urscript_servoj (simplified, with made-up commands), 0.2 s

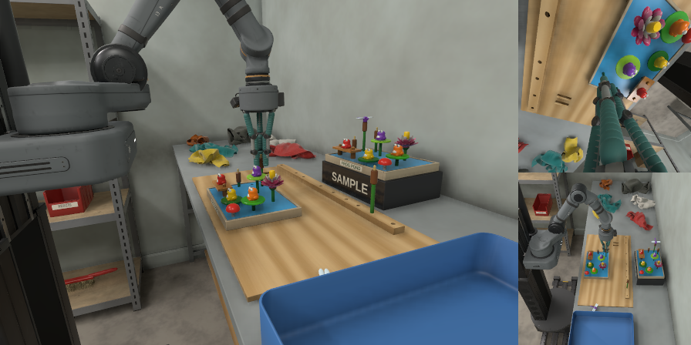R joints -54 52 27 121 -10 37 12, 466 137 100, -1 0 -100, -33 -94 1, 12. Torso joints 759. Base. Camera 220 -595 279, 30 92 -26, 95 -32 -5
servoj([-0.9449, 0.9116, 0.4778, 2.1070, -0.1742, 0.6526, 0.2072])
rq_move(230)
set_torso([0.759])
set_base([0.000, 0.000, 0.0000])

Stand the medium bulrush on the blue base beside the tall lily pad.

servoj([-0.9469, 0.9142, 0.4894, 2.1094, -0.1699, 0.6362, 0.2115])
rq_move(238)
